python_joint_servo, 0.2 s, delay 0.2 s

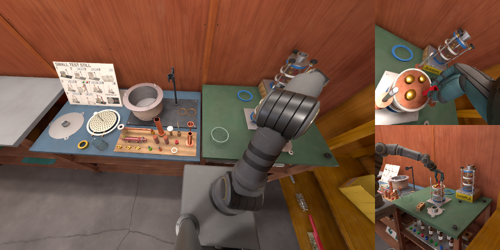R joints 2 22 -42 93 31 36 -25, 490 -287 199, -1 1 -100, 85 -53 -1, 10, tips 13 24 104, 18 46 105, 3 46 106. Torso joints 508. Base. Camera 9 162 667, 54 3 -84, 6 -100 0
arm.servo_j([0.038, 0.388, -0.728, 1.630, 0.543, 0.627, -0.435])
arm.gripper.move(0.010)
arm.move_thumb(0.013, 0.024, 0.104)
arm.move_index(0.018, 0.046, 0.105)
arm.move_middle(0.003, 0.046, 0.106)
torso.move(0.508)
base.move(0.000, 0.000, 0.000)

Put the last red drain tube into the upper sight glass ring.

arm.servo_j([0.039, 0.382, -0.722, 1.650, 0.550, 0.601, -0.448])
arm.gripper.move(0.000)
arm.move_thumb(0.013, 0.032, 0.102)
arm.move_index(0.017, 0.042, 0.104)
arm.move_middle(0.003, 0.042, 0.104)
